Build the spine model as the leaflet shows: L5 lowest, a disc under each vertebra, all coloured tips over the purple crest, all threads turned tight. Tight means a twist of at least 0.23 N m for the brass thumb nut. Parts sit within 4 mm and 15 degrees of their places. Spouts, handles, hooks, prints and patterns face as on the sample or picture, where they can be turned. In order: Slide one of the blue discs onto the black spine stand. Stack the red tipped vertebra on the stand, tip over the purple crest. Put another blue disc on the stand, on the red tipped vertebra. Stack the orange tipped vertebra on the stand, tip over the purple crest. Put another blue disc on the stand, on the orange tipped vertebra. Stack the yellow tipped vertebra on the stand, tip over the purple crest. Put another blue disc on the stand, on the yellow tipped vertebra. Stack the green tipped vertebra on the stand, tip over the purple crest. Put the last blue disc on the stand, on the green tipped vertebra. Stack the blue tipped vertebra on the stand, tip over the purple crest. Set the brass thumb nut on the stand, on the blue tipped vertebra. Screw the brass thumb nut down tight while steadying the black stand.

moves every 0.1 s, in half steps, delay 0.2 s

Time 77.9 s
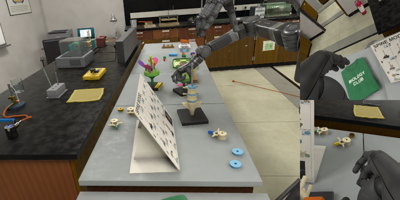C524 R530619573487587452403500526032t516514608i516579609m507544574r490540566l478539559e627550605 L545527438500600500596500526096t515512623i521394624m504394625r487393622l472396602e603524393

B538449533
B536451531
B532456528
B528461525
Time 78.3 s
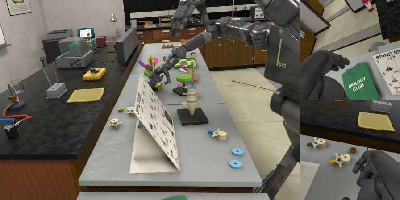C524 R498620576492587451401500516032t516514608i516579609m507544574r490540566l478539559e593550617 L526527444500600500593500536096t515512623i521394624m504394625r487393622l472396602e589525403

B523469520
B516477514
B509487508
hold
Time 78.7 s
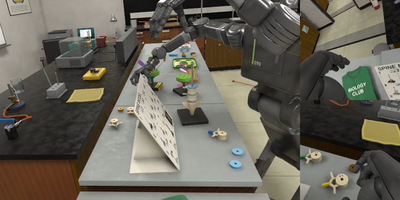C524 R475620576496587450400501509032t516514608i516579609m507544574r490540566l478539559e570550623 L512527446500600500591500542096t515512623i521394624m504394625r487393622l472396602e580525408

hold
hold
hold
hold
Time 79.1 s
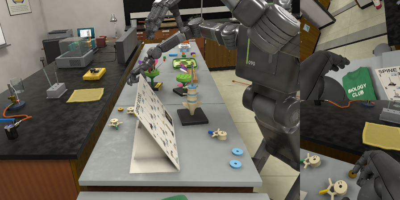C524 R474619575496587450400500508032t516514608i516579609m507544574r490540566l478539559e569550624 L513527445500600500590500543096t515512623i521394624m504394625r487393622l472396602e579525409

hold
hold
hold
hold
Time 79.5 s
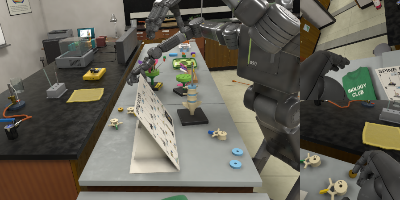C524 R473620576496587450400500508032t516514608i516579609m507544574r490540566l478539559e568550623 L511527446500600500590500543096t515512623i521394624m504394625r487393622l472396602e579525410

hold
R496512493500496500500t499499502i499501502
R488532490500490500500
R475558482500480500500i500501501
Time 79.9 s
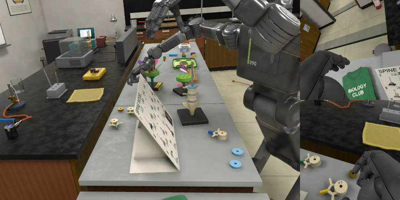C524 R473619575496587450400500508032t516514608i516579609m507544574r490540566l478539559e568550623 L512527446500600500590500543096t515512623i521394624m504394625r487393622l472396602e579525410

R465574478500472500500
R461584473501470501500
R463582472500472503500
R473564476500482503500
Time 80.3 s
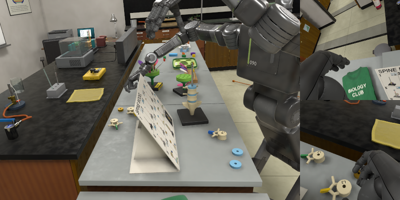C524 R467635571505587450400501490034t515513610i515581611m507544574r490540566l478539559e555558617 L511527446500600500590500543096t515512623i521394624m504394625r487393622l472396602e579525410

R482542484501492501500
R493516493
hold
hold
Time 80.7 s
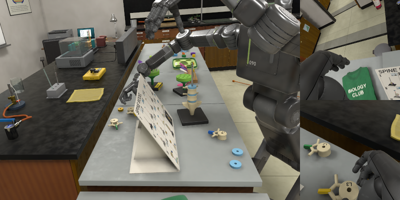C524 R462645568509587451402500482034t515513610i515581611m507544574r490540566l478539559e548566610 L511527446500600500590500543096t515512623i521394624m504394625r487393622l472396602e579525410

R501498499
R501498499
R501502499
R503512500
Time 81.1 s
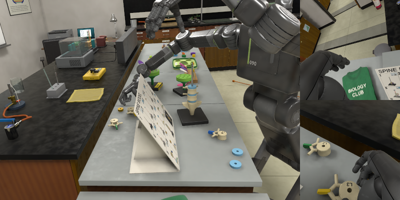C524 R462645568509587451402500482034t515513610i515581611m507544574r490540566l478539559e548566610 L512527446500600500590500543096t515512623i521394624m504394625r487393622l472396602e579525410

R501520499
R503524497
R501524499e497528491
R501524499
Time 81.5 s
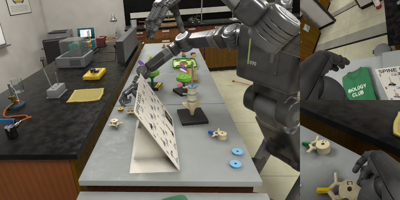C524 R462648568509587451402500482034t515513610i515581611m507544574r490540566l478539559e547568609 L511527446500600500590500543096t515512623i521394624m504394625r487393622l472396602e579525410

R503518500
hold
hold
hold
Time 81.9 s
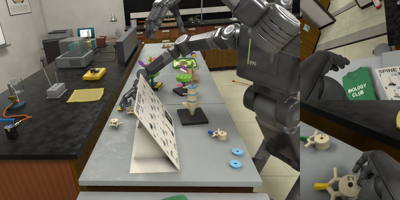C524 R462653568509587451402500482034t515513610i515581611m507544574r490540566l478539559e547572608 L511527446500600500590500543096t515512623i521394624m504394625r487393622l472396602e579525410

hold
hold
R500496500
R500494500
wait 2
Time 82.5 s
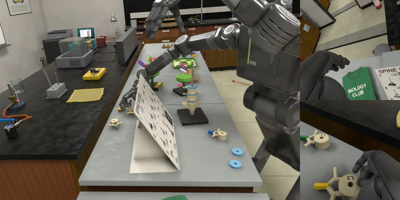C524 R462653568509587451402500482034t515513610i515581611m507544574r490540566l478539559e547572608 L511527446500600500590500543096t515512623i521394624m504394625r487393622l472396602e579525410

hold
Rt501505496i501495497
R503498500500502500500
Ri501496498
R504496499500500500500t501505499i500496499e503512500
R503496497i501495500
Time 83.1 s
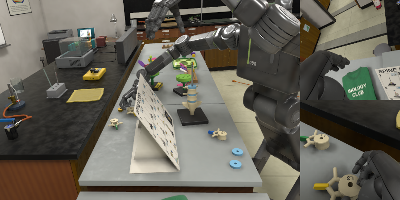C524 R461653568509587451401500483027t516518607i516576608m507544574r490540566l478539559e547572608 L511527446500600500590500543096t515512623i521394624m504394625r487393622l472396602e579525410

Rt500502500i500498500
Ri501497499m500500499
R501494499t499502499m500500497r500500498l501500498
R503482500t500504499i500496498r500500497
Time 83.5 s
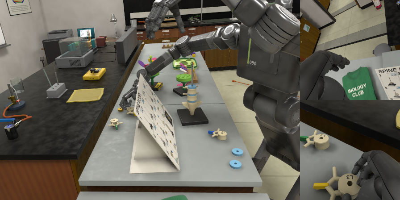C524 R462653568509587451402500483024t516520606i517574608m507544574r490540566l478539559e547573608 L511527446500600500590500543096t515512623i521394624m504394625r487393622l472396602e579525410

R506462500500498500500i500496499m500500497r500500497l500500497
R518436502500488500500m500500497r500500497
R535418505499474501500t501505499i501495499m500500497l500501498
R558416515499458501500m500500497r500501498l500501498
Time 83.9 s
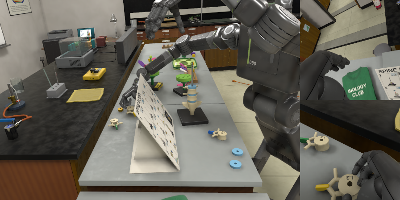C524 R463647568511587451402500480024t516520606i516574607m507544570r490540562l478540556e549569610 L511527446500600500590500543096t515512623i521394624m504394625r487393622l472396602e579525410

R576424517500446500500t501507498i501493498r500501498
R582434514500438500500i501492498m500500498r500501498l500500498
R580438507500436500500t500508498m500501498r500501498
R574442500499436499500t500509498i501491498m500501498r500501498l500501498
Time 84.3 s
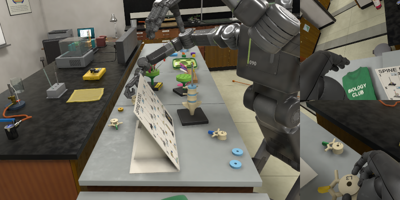C524 R474633571523587456412500453024t517520607i517573607m507544567r490541560l478541554e555561616 L512527446500600500590500543096t515512623i521394624m504394625r487393622l472396602e579525410

R571442494499436499500
R566444488499436499500t501510497i502491497m500500498r499501498l500501498
R564444484500436500500
R560446477501436499500
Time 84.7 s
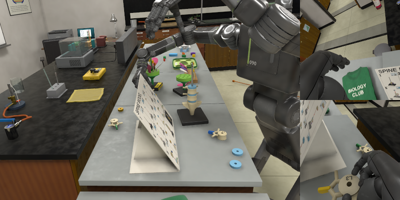C524 R489622572540587470440500420024t516520607i516573608m507545565r490542558l478541552e556558617 L511527446500600500590500543096t515512623i521394624m504394625r487393622l472396602e579525410

R559446472500436497500
R555448465499436499500
R554448461499434499500
R550448456500434500500e467506476
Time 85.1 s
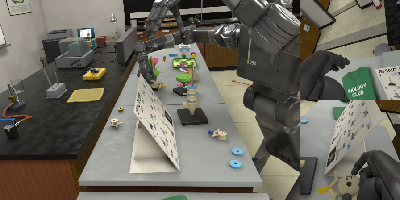C524 R501611569549587490480500402024t516520607i517573608m507545563r489543557l478542551e553559615 L511527446500600500590500543096t515512623i521394624m504394625r487393622l472396602e579525410

R547450454501436499500e463502472
R544450451500438500500
R544450448499438499500
R540452449499442499500
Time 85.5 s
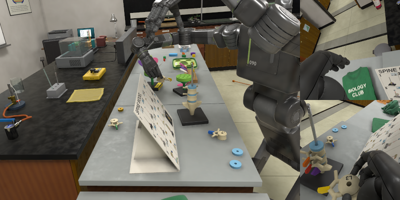C524 R511602561548587513525501403024t516520607i517573608m507545563r489543557l478542551e546560610 L511527446500600500590500543096t515512623i521394624m504394625r487393622l472396602e579525410

R536456450501446499500e456496459
R537458449501446499500e456466459
R539454445500446500500e458444457
R543448441500444500500e461428452 Le500496500
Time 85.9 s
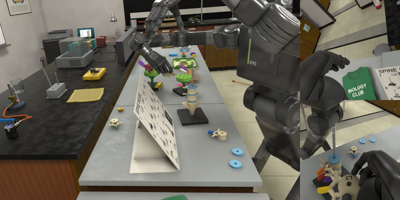C524 R518593552539587531562500421024t516520607i517573608m507545563r489543557l478542551e538559602 L511527446500600500590500543096t515512623i521394624m504394625r487393622l472396602e579525410

R548446437500442500500e460422442
R550442434500442500500e463420434
R550438434499444499500e467422427
R546444441501452499500e474432428
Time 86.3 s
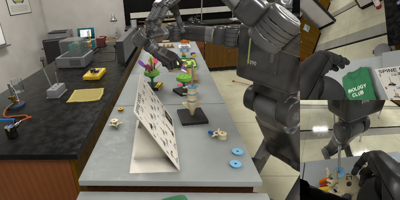C524 R526583540523587544588501453024t516520607i517573608m507545563r489543557l478542551e530543590 L511527446500600500590500543096t515512623i521394624m504394625r487393622l472396602e579524410

R537458455501466499500e482452443
R524474470500482500500e491474467
R512488486e496490484
hold
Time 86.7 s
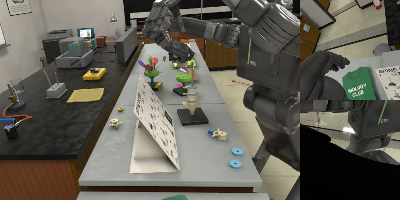C524 R533573529509586550598500481024t516520607i517573608m507545563r489543557l478542551e526533579 L512527445500600500590500543096t515512623i521394624m504394625r487393622l472396602e579524410

hold
hold
R503498497500500500500
hold
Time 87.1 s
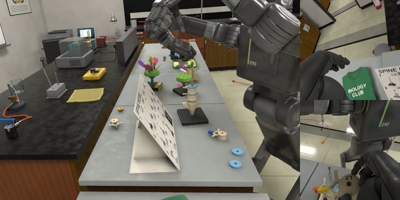C524 R534573529508587549598500483024t516520607i517573608m507545563r489543557l478542551e526532578 L511527446500600500590500543096t515512623i521394624m504394625r487393622l472396602e579524410

R504496499500506500500
R503496500500520500500
R501498501500532500500
R504498502500538500500
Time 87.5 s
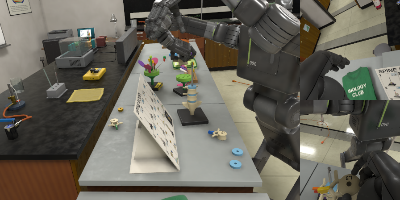C524 R534572528510587549598500480024t516520607i517573608m507545563r489543557l478542551e526533580 L511527446500600500590500543096t515512623i521394624m504394625r487393622l472396602e579524410

R504498502500538500500
R504496499500538500500
R504498499500536500500e519502535
R504498499500536500500
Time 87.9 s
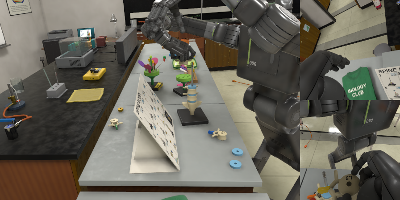C524 R534573529523586545589500455024t516520607i517573608m507545563r489543557l478542551e529535586 L511527446500600500590500543096t515512623i521394624m504394625r487393622l472396602e579524410

R504498502499536501500
R504496502499536501500
R504496502500534500500
R503498500500534500500
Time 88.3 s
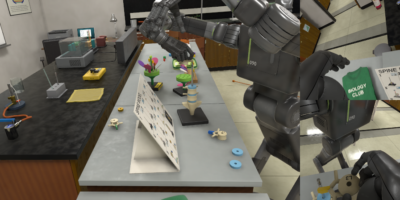C524 R535573529533587537575500434024t516520607i517573608m507545563r489543557l478542551e533536593 L511527446500600500590500543096t515512623i521394624m504394625r487393622l472396602e579524410

R503498500501536501500
R504498499501536501500
R504496499500528500500
R504496499500516500500
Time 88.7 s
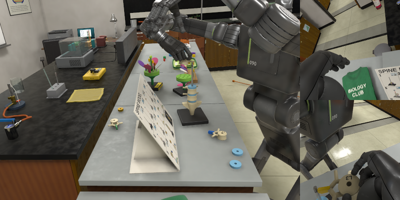C524 R535573529541587528556500417024t516520607i517573608m507545563r489543557l478542551e538538600 L511527446500600500590500543096t515512623i521394624m504394625r487393622l472396602e579524410

hold
hold
hold
R503498500
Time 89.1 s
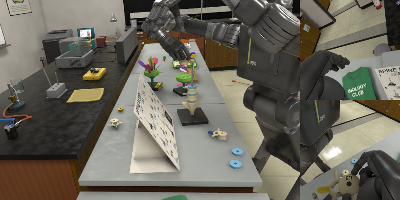C524 R536572528544587524547500412024t516520607i517573608m507545563r489543557l478542551e539539602 L511527446500600500590500543096t515512623i521394624m504394625r487393622l472396602e579524410

hold
R504500502
hold
R504500499
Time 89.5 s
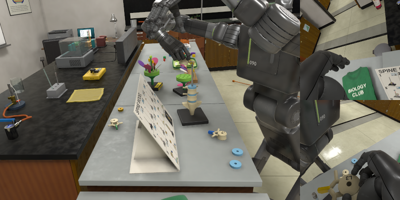C524 R536573529544587524548500412024t516520607i517573608m507545563r489543557l478542551e539539602 L511527446500600500590500543096t515512623i521394624m504394625r487393622l472396602e579524410

hold
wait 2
R512498510503500497500
R522498523506500495500e515502516
R530500532509500492500e520504522
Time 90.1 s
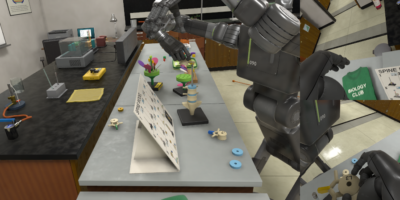C524 R536573529544586524548500412024t516520607i517573608m507545563r489543557l478542551e540540603 L511527446500600500590500543096t515512623i521394624m504394625r487393622l472396602e579524410

R535500538510500490500
R537502539510500490500
R535502538509500489500
R533500532509500489500
